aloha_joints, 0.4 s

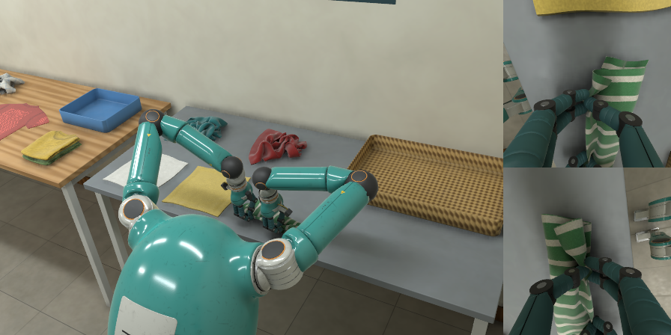R joints 127 53 -80 128 89 -88 -66, 410 -52 26, 20 -3 -98, -96 19 -21, 0, tips 0 -6 142, 12 5 144, -12 6 144. L joints 147 59 -107 129 -86 63 86, 427 72 24, 21 -4 -98, 96 -18 21, 0, tips 0 4 143, 12 -5 144, -12 -6 145. Torso joints 332. Base. Camera -695 -716 1153, 69 46 -56, 50 -86 -10
[2.574, 1.033, -1.865, 2.248, -1.502, 1.098, 1.506, 0.00, 0.000, 0.004, 0.143, 0.012, -0.005, 0.144, -0.012, -0.006, 0.145, 2.213, 0.922, -1.394, 2.226, 1.559, -1.528, -1.154, 0.00, 0.000, -0.006, 0.142, 0.012, 0.005, 0.144, -0.012, 0.006, 0.144, 0.332, 0.000, 0.000, 0.000]

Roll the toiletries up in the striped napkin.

[2.563, 1.031, -1.853, 2.210, -1.429, 1.115, 1.443, 0.00, 0.000, 0.009, 0.144, 0.012, -0.009, 0.145, -0.012, -0.009, 0.145, 2.193, 0.931, -1.383, 2.201, 1.605, -1.515, -1.194, 0.00, 0.000, -0.009, 0.144, 0.012, 0.010, 0.146, -0.012, 0.010, 0.145, 0.332, 0.000, 0.000, 0.000]
